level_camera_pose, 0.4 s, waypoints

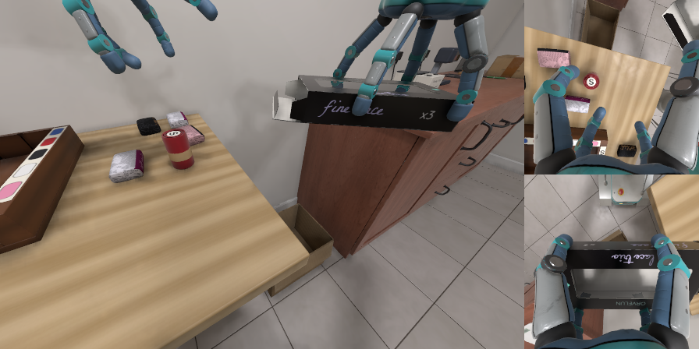R 160 60 241, -4 100 1, -67 -4 74, 126, tips 0 -72 122, 73 0 122, 0 73 122, -73 0 122. L -151 16 277, 26 97 3, 97 -26 -3, 106, tips 0 98 106, 63 0 123, 0 -21 123, -63 0 123. Base. Camera 215, 0 62 79, 100 0 0
R540515310496600501433496574126t500500500i500500500m500500500r500500500 L462504319526597503597474497106t500500500i500500500m500500500r500500500 B500500500

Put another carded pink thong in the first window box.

R522514313497600502433497574116t501517504i476495506m502479506r518495505 L456512330524597507595475517106i499500500r501500500 B500500496
